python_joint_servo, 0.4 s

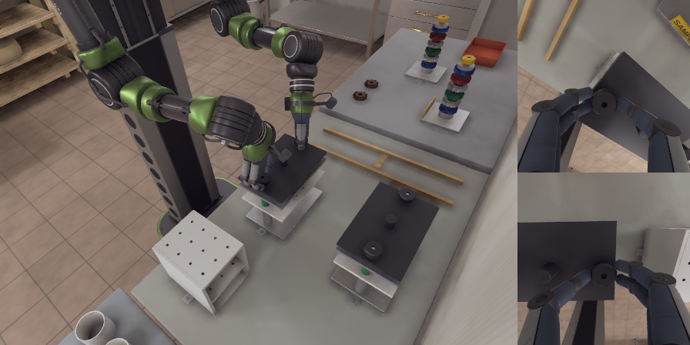R joints -5 6 93 40 -97 95, 496 -116 209, 0 -1 -100, 9 -100 1, 33, tips 0 -26 144, 12 24 146, -12 24 146. L joints -16 1 98 26 -70 137, 494 55 208, -1 2 -100, 55 -84 -2, 33, tips 0 27 144, 12 -23 146, -12 -24 146. Torso joints 825. Base. Camera 870 -500 800, -48 48 -73, 77 63 -9
right.servo_j([-0.086, 0.107, 1.620, 0.695, -1.691, 1.666])
right.gripper.move(0.033)
right.move_thumb(0.000, -0.026, 0.144)
right.move_index(0.012, 0.024, 0.146)
right.move_middle(-0.012, 0.024, 0.146)
left.servo_j([-0.286, 0.026, 1.714, 0.447, -1.218, 2.394])
left.gripper.move(0.033)
left.move_thumb(0.000, 0.027, 0.144)
left.move_index(0.012, -0.023, 0.146)
left.move_middle(-0.012, -0.024, 0.146)
torso.move(0.825)
base.move(0.000, 0.000, 0.000)

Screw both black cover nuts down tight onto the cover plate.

right.servo_j([-0.084, 0.142, 1.575, 0.707, -1.799, 1.525])
right.gripper.move(0.013)
right.move_thumb(0.000, -0.010, 0.139)
right.move_index(0.012, 0.010, 0.142)
right.move_middle(-0.012, 0.011, 0.142)
left.servo_j([-0.309, 0.002, 1.740, 0.351, -1.131, 2.582])
left.gripper.move(0.011)
left.move_thumb(0.000, 0.001, 0.135)
left.move_index(0.012, -0.003, 0.139)
left.move_middle(-0.012, -0.002, 0.139)
